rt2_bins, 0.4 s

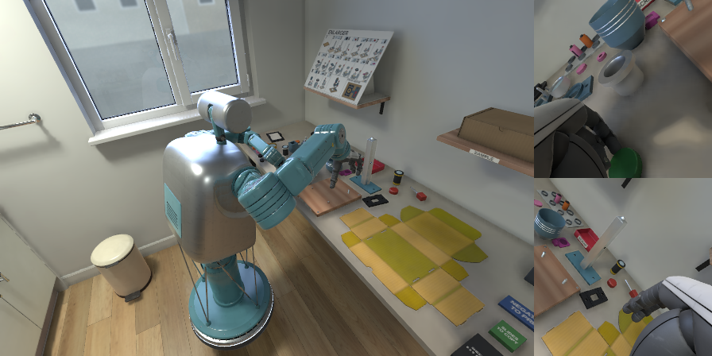R 382 -385 1042, 0 0 -100, 100 0 0, 96, tips 15 -12 123, 21 106 124, 4 106 125. L 505 35 755, 0 0 -100, -100 -10 0, 18, tips 16 -22 106, 17 -68 107, 7 -43 72. Base. Camera -210 -804 1541, 46 69 -57, 79 -60 -9

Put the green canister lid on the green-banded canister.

0 128 128 128 128 128 128 0 128 128 128 128 128 128 128 128 128 128 129 146 128 128 130 247 129 126 128 128 130 128 128 128 126 128 128 128
